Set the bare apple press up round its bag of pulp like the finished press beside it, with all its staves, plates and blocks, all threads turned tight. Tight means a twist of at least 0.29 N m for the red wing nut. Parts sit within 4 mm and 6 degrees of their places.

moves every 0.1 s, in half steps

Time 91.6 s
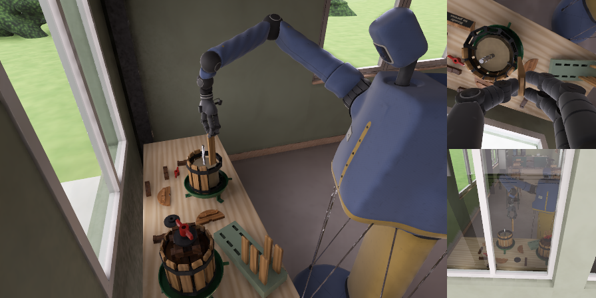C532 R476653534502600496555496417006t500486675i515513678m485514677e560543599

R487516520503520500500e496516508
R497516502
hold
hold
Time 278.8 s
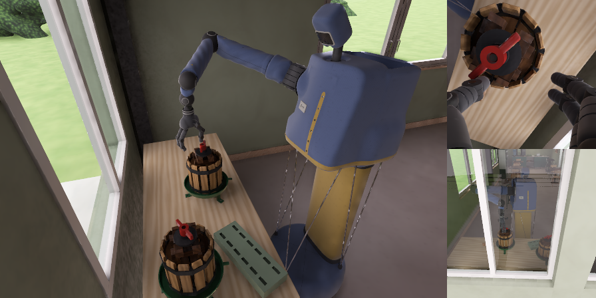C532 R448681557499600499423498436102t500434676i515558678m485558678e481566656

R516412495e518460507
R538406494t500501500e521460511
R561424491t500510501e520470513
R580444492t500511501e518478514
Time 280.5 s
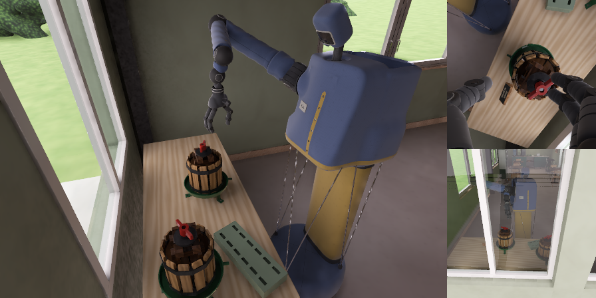C532 R488654553499600499423499437095t500440677i515558678m485558678e493545659

R505498496
R505498496
hold
hold
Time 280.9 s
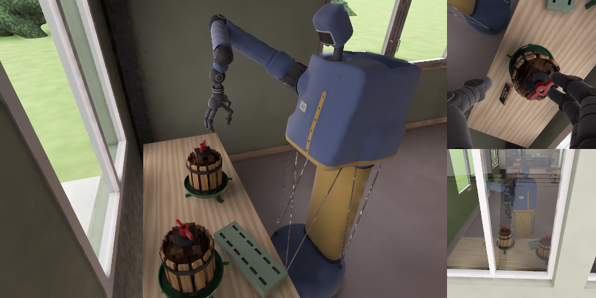C532 R488654553499600499423499437095t500440677i515558678m485558678e492545659

hold
hold
hold
hold
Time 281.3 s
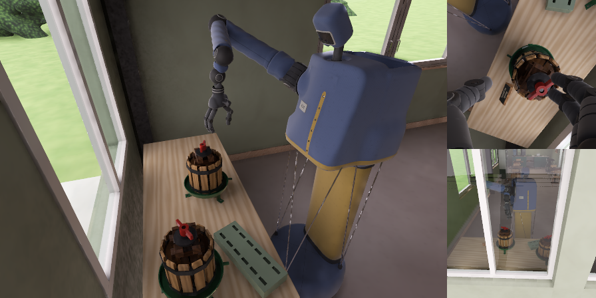C532 R488654553499600499423499437095t500440677i515558678m485558678e492545659

hold
hold
hold
hold
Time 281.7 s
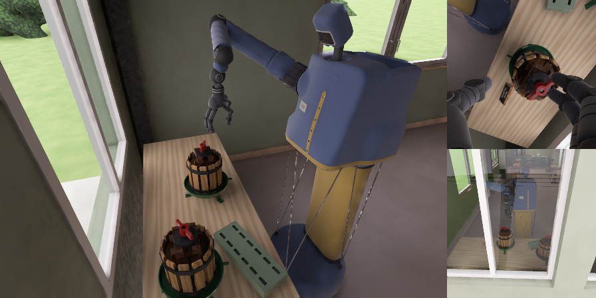C532 R488654553499600499423499437095t500440677i515558678m485558678e492545659

done
